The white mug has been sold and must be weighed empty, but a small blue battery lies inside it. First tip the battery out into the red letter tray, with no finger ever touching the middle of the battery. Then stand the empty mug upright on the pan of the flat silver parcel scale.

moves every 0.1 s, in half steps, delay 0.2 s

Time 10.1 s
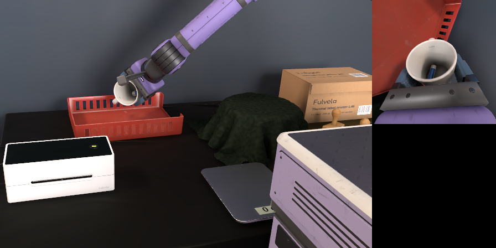C522 R461598550443565550439426528077e568496515

R489504504533498481500
R489502498531494480500
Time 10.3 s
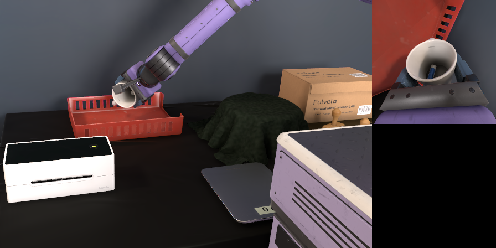C522 R460599551447561559435426519077e564498512

R490500496527494479500
R491498495520494480500
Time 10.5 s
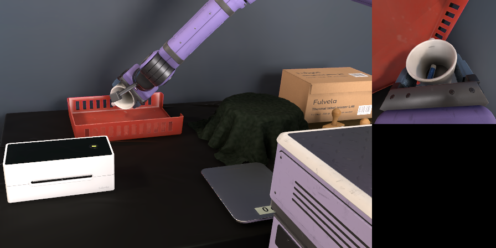C522 R458600552451558565430429509077e559499508

R494496495515494486500
R497496495508496491500
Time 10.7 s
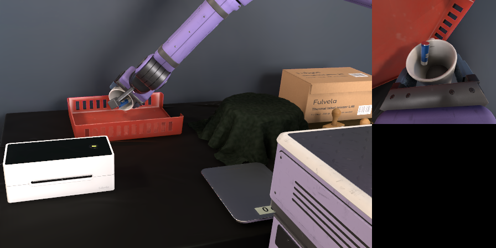C522 R457601551454555569424435502077e554500504

hold
hold
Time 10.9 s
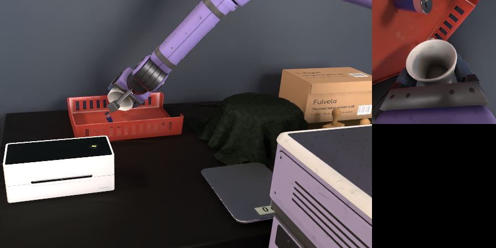C522 R457601551455554571421438497077e552500502

hold
hold
